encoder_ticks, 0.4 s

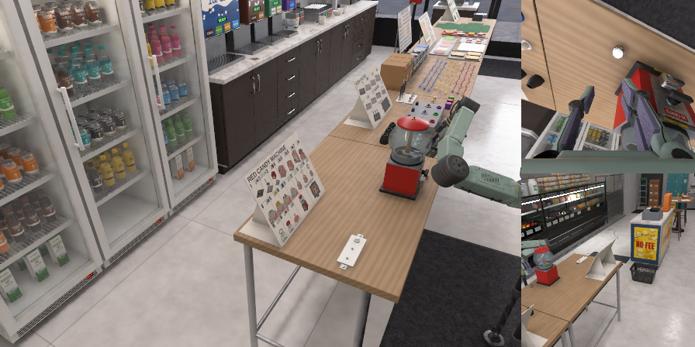R joints -37 108 58 121 82 103 70, 618 -178 155, 41 -5 -91, -32 93 -19, 45. Torso joints 567. Base. Camera 502 1504 998, 43 -73 -53, -87 -50 -3
1632,3276,2710,3430,2985,3224,2848,45,567,0,0,2048

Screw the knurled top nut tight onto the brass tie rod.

1616,3234,2777,3479,2993,3164,3143,45,567,0,0,2048
